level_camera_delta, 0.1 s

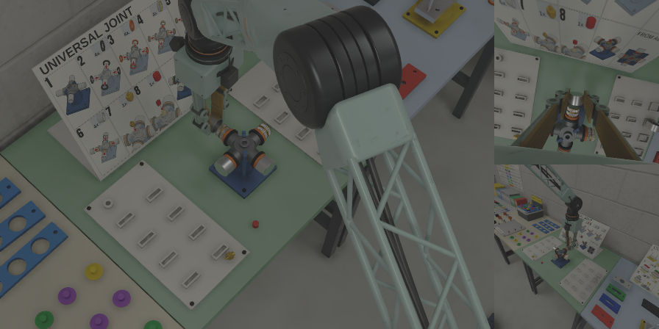R -38 1253 871, 0 100 2, 62 -1 79, 36. Base. Camera 1359, 3 86 51, 100 -3 0

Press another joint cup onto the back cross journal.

R502499497498509501490 B500500500
